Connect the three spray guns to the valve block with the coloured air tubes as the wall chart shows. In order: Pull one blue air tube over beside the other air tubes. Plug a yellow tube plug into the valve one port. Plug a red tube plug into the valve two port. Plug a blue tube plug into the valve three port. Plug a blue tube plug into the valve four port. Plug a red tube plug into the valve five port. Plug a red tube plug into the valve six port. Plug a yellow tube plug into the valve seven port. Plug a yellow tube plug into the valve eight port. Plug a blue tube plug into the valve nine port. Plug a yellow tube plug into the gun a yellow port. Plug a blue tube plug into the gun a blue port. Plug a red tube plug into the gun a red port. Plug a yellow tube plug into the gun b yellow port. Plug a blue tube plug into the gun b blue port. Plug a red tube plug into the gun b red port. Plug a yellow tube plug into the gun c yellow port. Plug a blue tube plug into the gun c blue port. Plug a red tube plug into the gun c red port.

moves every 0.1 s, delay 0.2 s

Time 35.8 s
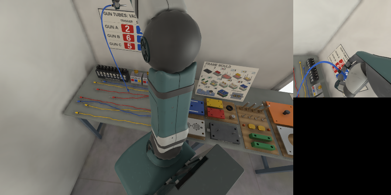C555 R453557410496599510462489592001t519535606i518557608m507545563e501533301 E463555

hold
hold
hold
R498500500
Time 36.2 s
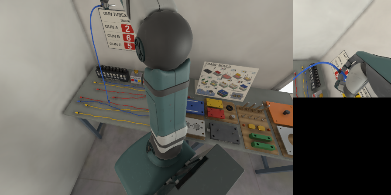C555 R447557410494599512459487590001t519535606i518557608m507545563e500533302 E463555

R499500500
R499500500
hold
hold
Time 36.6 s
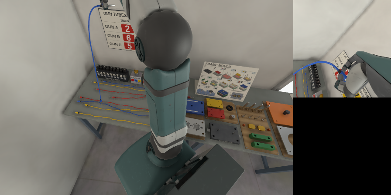C555 R447558410494599512459487590001t519535606i518557608m507545563e500533302 E463555

R500500500500500500500
hold
R492500500500499500500t501514493i503486491
R468499499502494501500
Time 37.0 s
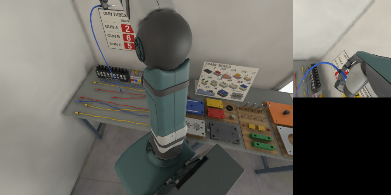C555 R447558410494599512459487590001t519535606i518557608m507545563e501533302 E463555

R445500498505490503500
R434501498507489504500t502512494i503487492
R432500497507489505500t502514493i503486490
R433499497507490506500
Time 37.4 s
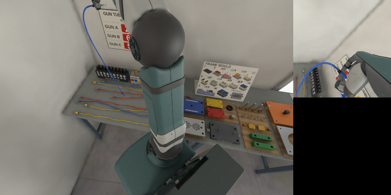C555 R432558410491598516451482585001t518535606i519557608m507545563e495535305 E463555

R434499497508490507500
R436500497508491507500
R440500497508492507500
R445500497507493507500
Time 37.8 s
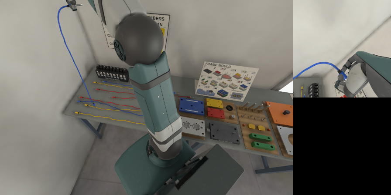C555 R405557410481595524441469575001t518535606i518557608m507545563e486539311 E463555

R449499498507494507500
R453499498507494507500
R457500498506495507500
R462500498505496506500
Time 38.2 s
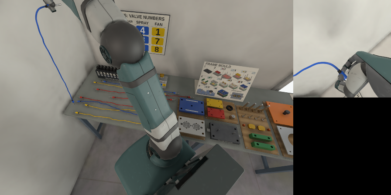C555 R382557410471590531438457565001t518535606i518557608m507545563e476545316 E463555

R467500498504496505500
R471500498504497504500
R475500499503497504500
R479499499503498504500
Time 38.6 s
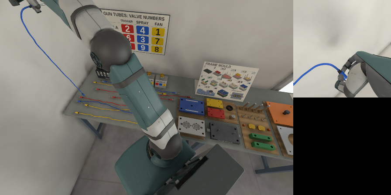C555 R367557410462586535437449559001t518535606i518557608m507545563e469551319 E463555

R484500499502498503500
R488500499502499502500
R492499499501499502500
hold
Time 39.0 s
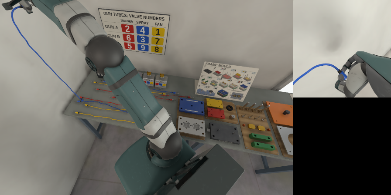C555 R359557409458583537438444555001t518535606i518557608m507545563e465555321 E463555

R499499500
hold
R500500500
hold
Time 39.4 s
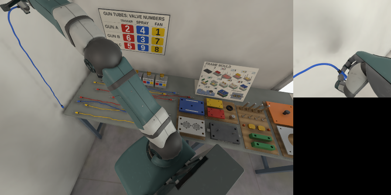C555 R357557409457582537439443554001t518535606i518557608m507545563e464556321 E463555

hold
R501499499
R502499499
hold
